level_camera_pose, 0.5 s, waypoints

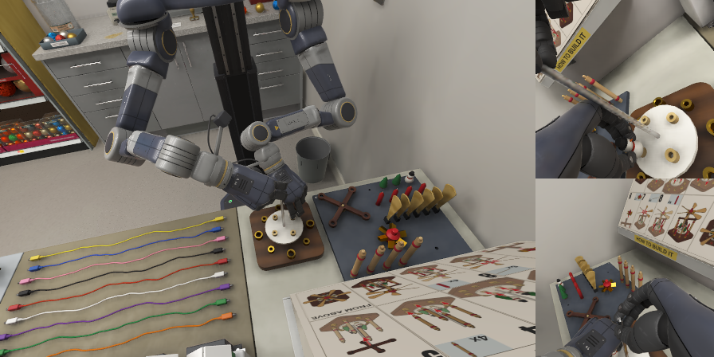R -20 475 384, 43 76 49, 76 -1 -65, 1, tips 15 40 124, 24 56 125, 6 56 126, -10 43 56, -22 42 51. L 14 627 412, 19 98 -6, -52 15 84, 9, tips 14 -34 124, 25 -58 126, 7 -57 125, -10 -43 56, -22 -42 51. Base. Camera 708, -7 76 65, 100 9 0
R495619346543576549576499435001t500500500i500500500m500500500r500500500l500500500 L503657353519598494448515584009t500500500i500500500m500500500r500500500l500500500 B500500500

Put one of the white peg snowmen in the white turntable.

R495619346543576549576500435000t500501500m500499499 L503655353519598495448515584022t500508500i500491500m500491500r500500501
